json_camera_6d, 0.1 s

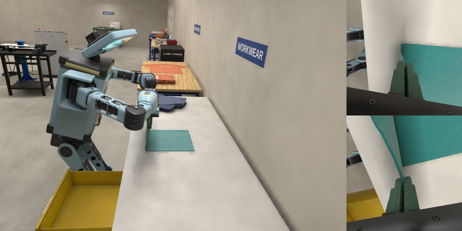R -146 67 1480, -6 92 39, 100 3 9, 3. L -171 -38 1729, -7 91 40, 99 9 -4, 2. Base. Camera 1614, 5 -92 -39
{"right": {"position": [-0.146, 0.067, 1.480], "rotation": [-0.069, -0.393, 0.917, 0.996, 0.029, 0.087], "gripper": 0.003}, "left": {"position": [-0.171, -0.038, 1.729], "rotation": [0.071, -0.394, 0.916, 0.995, 0.095, -0.036], "gripper": 0.002}, "base": [0.000, 0.000, 0.000]}

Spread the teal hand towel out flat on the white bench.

{"right": {"position": [-0.126, 0.077, 1.485], "rotation": [-0.069, -0.392, 0.917, 0.990, 0.090, 0.112], "gripper": 0.004}, "left": {"position": [-0.152, -0.029, 1.735], "rotation": [0.044, -0.388, 0.921, 0.989, 0.145, 0.013], "gripper": 0.000}, "base": [0.000, 0.000, 0.000]}
